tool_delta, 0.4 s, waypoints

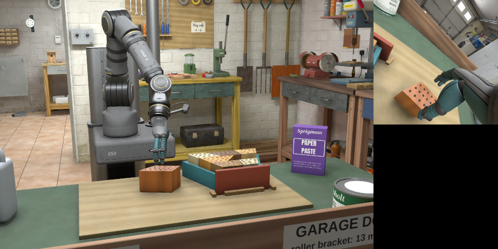R -75 331 1087, 0 100 -2, -7 -2 -100, 68, tips 13 -1 105, 18 80 105, 3 80 106. Base. Camera 1286, 0 21 98, 100 1 0

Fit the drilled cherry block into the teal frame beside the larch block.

R497501514500500500501t500502500i500499500m500499500
